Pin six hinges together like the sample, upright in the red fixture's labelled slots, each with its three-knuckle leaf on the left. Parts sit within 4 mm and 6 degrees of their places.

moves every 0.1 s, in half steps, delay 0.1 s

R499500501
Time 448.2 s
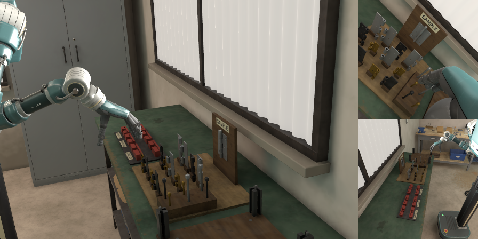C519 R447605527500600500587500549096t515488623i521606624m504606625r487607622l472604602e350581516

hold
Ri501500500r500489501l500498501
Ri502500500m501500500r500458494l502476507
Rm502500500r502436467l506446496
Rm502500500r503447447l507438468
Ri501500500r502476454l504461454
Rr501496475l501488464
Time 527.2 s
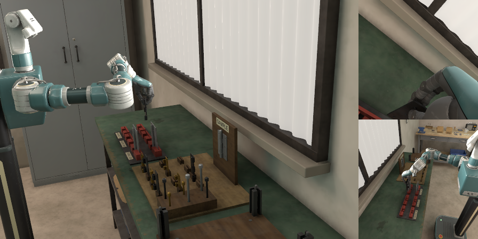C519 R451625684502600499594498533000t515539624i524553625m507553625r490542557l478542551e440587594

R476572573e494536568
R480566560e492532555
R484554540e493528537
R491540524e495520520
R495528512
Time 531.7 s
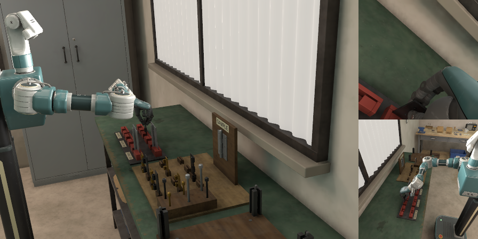C519 R448653697505600500594496534002t515537624i524554626m507554626r490542557l478542551e437602606

Rt500497500i500503500m500503500
Rt500494500i500507500m500508500r500500502l500498503
Rt500495500r500498506l500499503
Ri500505500l501498506
Rr500499503l500500504
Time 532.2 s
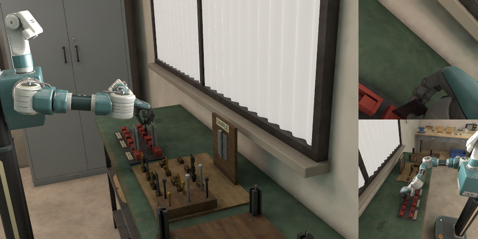C519 R448653697505600500594496534015t515532624i524562625m507562625r490540561l478540554e437602606

Rr500500502
Rr500500502l500500502
hold
Rr500500502
R496488502r500500502l501500501
R496466502
R499448499
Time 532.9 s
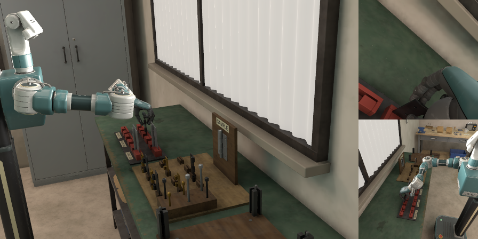C519 R448651697505600500594496534016t515531624i524563626m507563626r490540565l478540558e438600606

R500442492l500499501
R500446473
R504454443e509474446
R508464415500500503500e508478418
R510470398e503486399
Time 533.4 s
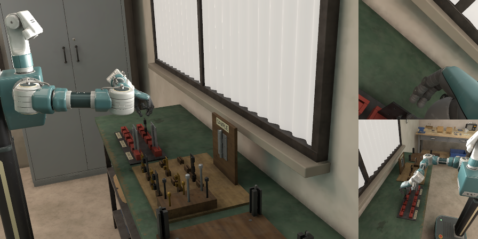C519 R449638689505600500594495534016t515531624i524563626m507563626r490540566l478539559e440594596

R510478392e496490393
R509486391e489492386
R509492391499500501500
R510496392
R512498391500502503500
